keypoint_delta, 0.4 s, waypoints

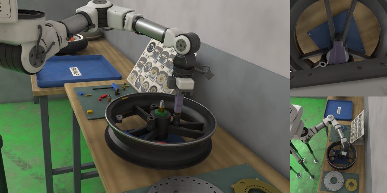R 145 404 846, 0 100 0, 16 0 -99, 0. Base. Camera 541, 3 40 92, 100 -8 0

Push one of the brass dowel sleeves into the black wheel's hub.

R501521500499500500498500500 B500500500
